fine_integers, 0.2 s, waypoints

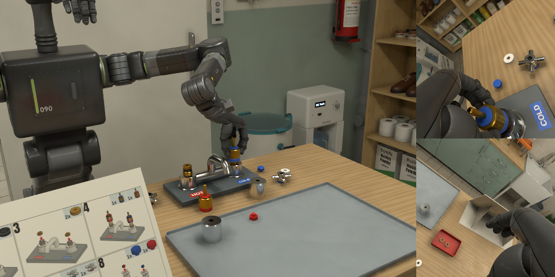R 436 39 1341, 0 0 -100, 100 0 0, 96, tips 15 -12 123, 21 106 124, 4 106 125, -13 107 122, -28 104 102. L 463 407 943, 0 0 -100, 17 -98 0, 28, tips 14 -24 125, 25 -68 126, 7 -67 127, -10 -40 66, -21 -39 59. Camera 1453 -177 1402, -84 43 -34, 47 88 -4
43560,3940,134059,22168,22184,-17,9600,1495,-1195,12309,2111,10564,12424,395,10618,12530,-1255,10668,12163,-2816,10435,10223,46294,40741,94306,-31286,-2745,-25,2847,1428,-2450,12522,2462,-6844,12622,675,-6749,12690,-1008,-4002,6581,-2108,-3883,5944

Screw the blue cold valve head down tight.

43551,3917,134061,22176,22174,5,9600,1493,-1193,12310,2112,10562,12425,393,10616,12531,-1256,10666,12164,-2816,10434,10224,46222,40637,94258,-31315,-2737,70,1266,1728,-4450,11822,2262,-5744,12222,575,-5949,12190,-1008,-4002,6281,-2108,-3883,5744
